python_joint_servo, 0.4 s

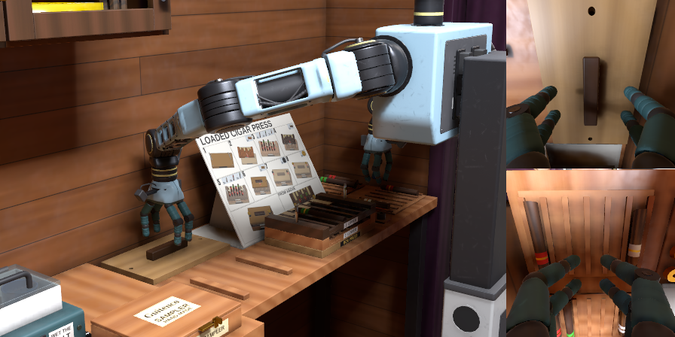R joints 71 85 -103 107 79 -61 -64, 363 -417 66, -1 1 -100, 1 100 1, 25, tips 19 -21 131, 19 20 131, -19 20 131, -19 -21 131. L joints 74 40 -99 65 -94 67 26, 551 293 57, 0 0 -100, 100 -1 0, 85, tips 19 51 131, 19 -51 131, -19 -50 131, -19 51 131. Torso joints 864. Base. Camera -542 1417 617, 58 -78 -25, -80 -60 -1
right.servo_j([1.246, 1.485, -1.803, 1.871, 1.377, -1.057, -1.125])
right.gripper.move(0.025)
right.move_thumb(0.019, -0.021, 0.131)
right.move_index(0.019, 0.020, 0.131)
right.move_middle(-0.019, 0.020, 0.131)
right.move_ring(-0.019, -0.021, 0.131)
left.servo_j([1.286, 0.702, -1.726, 1.131, -1.633, 1.176, 0.454])
left.gripper.move(0.085)
left.move_thumb(0.019, 0.051, 0.131)
left.move_index(0.019, -0.051, 0.131)
left.move_middle(-0.019, -0.050, 0.131)
left.move_ring(-0.019, 0.051, 0.131)
torso.move(0.864)
base.move(0.000, 0.000, 0.000)

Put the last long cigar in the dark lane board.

right.servo_j([1.308, 1.117, -1.823, 1.219, 1.633, -1.069, -1.462])
right.gripper.move(0.024)
right.move_ring(-0.019, -0.020, 0.131)
left.servo_j([1.288, 0.704, -1.726, 1.136, -1.633, 1.178, 0.455])
left.gripper.move(0.086)
left.move_middle(-0.019, -0.051, 0.131)
torso.move(0.863)
